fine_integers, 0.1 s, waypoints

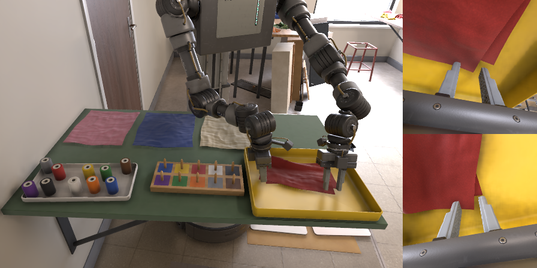R 549 -134 24, 9 15 -98, 87 -50 1, 30. L 698 40 26, 32 -18 -93, 50 87 0, 32. Base. Camera 1079 -650 664, -74 38 -55, 45 89 1
54920,-13400,2447,-26416,-15302,-2380,2989,69797,3965,2581,7162,26760,-1335,3230,0,0,0

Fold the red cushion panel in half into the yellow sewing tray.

54897,-13379,2132,-26394,-15279,-2361,2989,69777,3945,2396,7202,26735,-1441,3230,-4,3,-2
